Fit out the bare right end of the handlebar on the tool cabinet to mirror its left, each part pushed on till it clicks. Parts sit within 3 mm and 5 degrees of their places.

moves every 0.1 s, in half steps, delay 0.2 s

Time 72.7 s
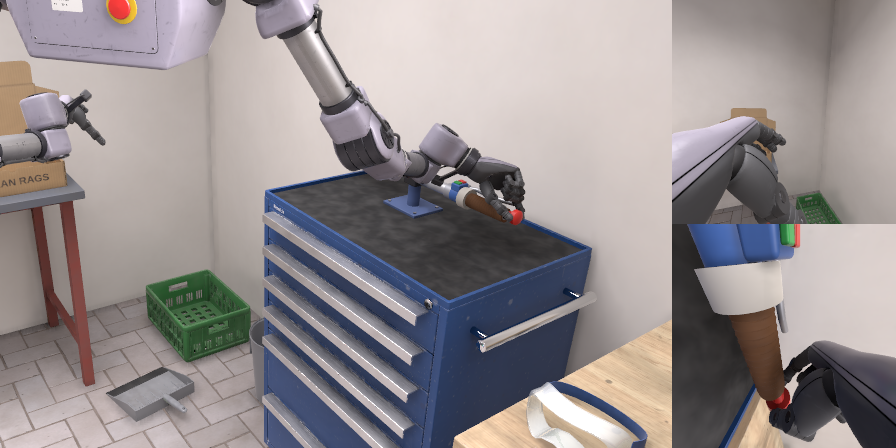C524 R603638579540561432586499550013t514528624i522567626m505545563r488543556l472541551e516587537 L362612628536567565560536429096t515512623i526395624m505394625r484394622l460398603e339585502

R498500505
R497500503505500494500
R494500504510500487500
R493500501515500481500
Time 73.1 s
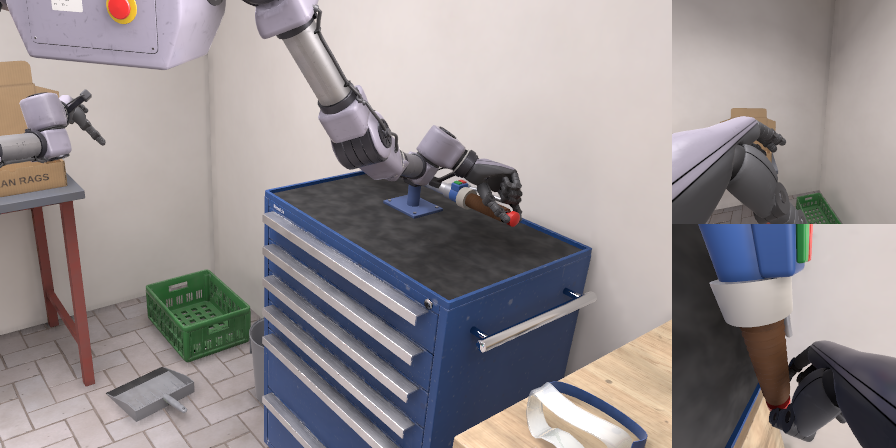C524 R602639581540561432586499550013t514528624i522567626m505545563r488543556l472541551e515588538 L362612628536567565560536429096t515512623i526395624m505394625r484394622l460398603e339585502

R493500501518498475500
R493502501520500472500
R493502501522500471500
R493502501521500472500
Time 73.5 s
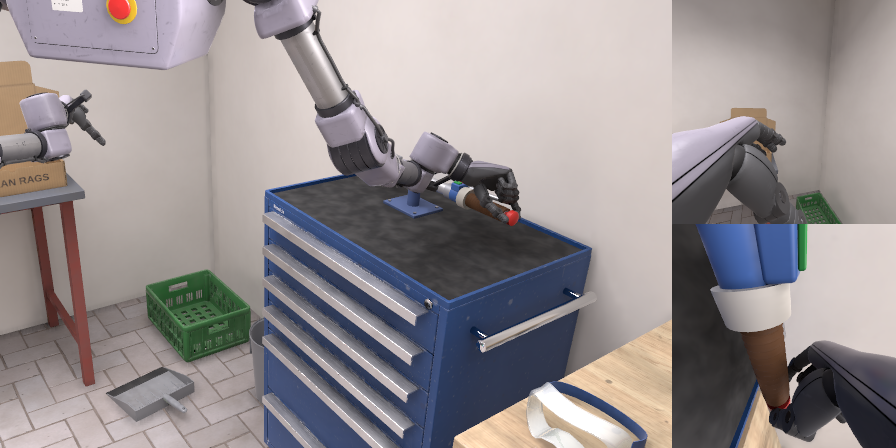C524 R602639581550562439585480550013t514528624i522567626m505545563r488543556l472541551e513590534 L362612628536567565560536429096t515512623i526395624m505394625r484394622l460398603e339585502

R492502503518500475500
R494502504511500485500
hold
Rt510538483i497463481
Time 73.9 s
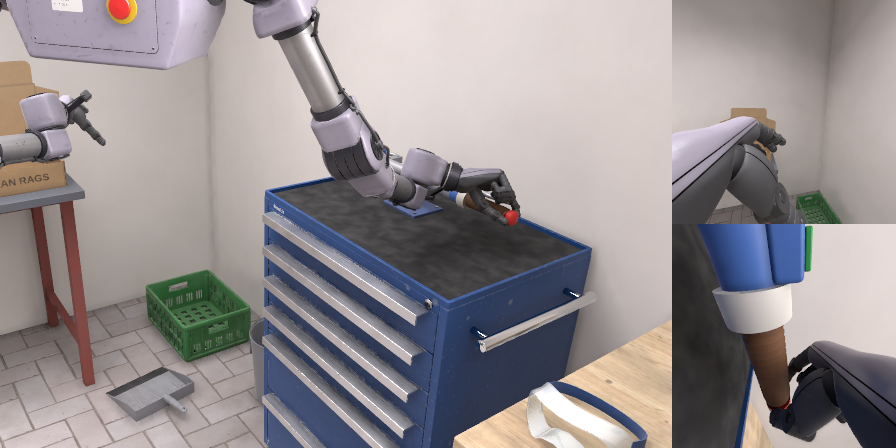C524 R601639581561559447579458545013t514528624i522567626m505545563r488543556l472541551e511591532 L362613628536567565560536429096t515512623i526395624m505394625r484394622l460398603e339585502

hold
R496500505499500502500
R498500505491500511500
R499498508482500525500
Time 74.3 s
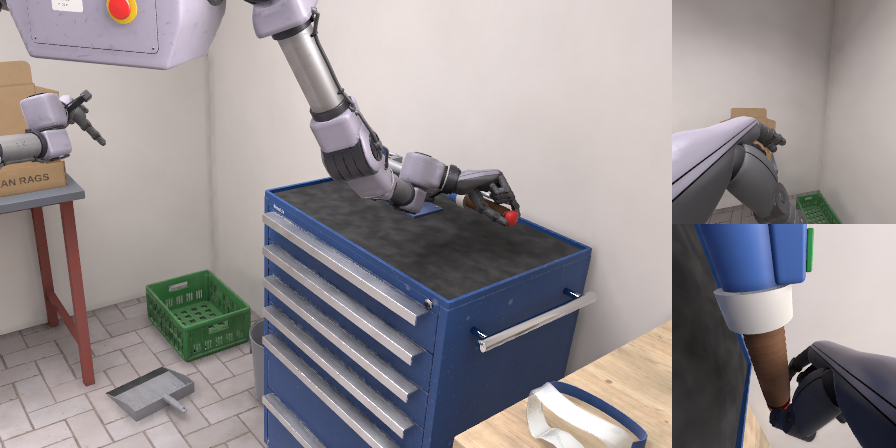C524 R601639581562559448579458545013t514528624i522567626m505545563r488543556l472541551e511591532 L362613628536567565560536429096t515512623i526395624m505394625r484394622l460398603e339585502

R499498511479500532500
R499498513475500535500
R498498514475500535500
R495500515480500530500
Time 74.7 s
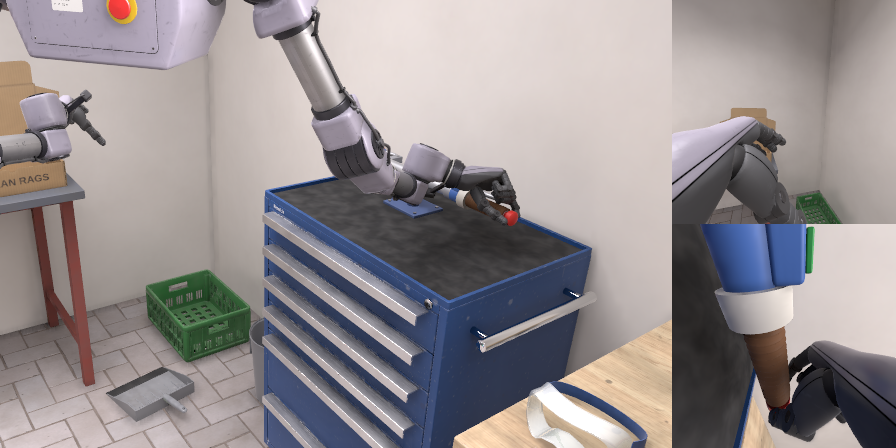C524 R601639581552561440584477549013t515527624i522567626m505545563r488543556l472541551e513590535 L362613628536567565560536429096t515512623i526395624m505394625r484394622l460398603e339585502

R492500512496498509500
R489500510513498486500
R484500510522498471500
R483500512526500468500
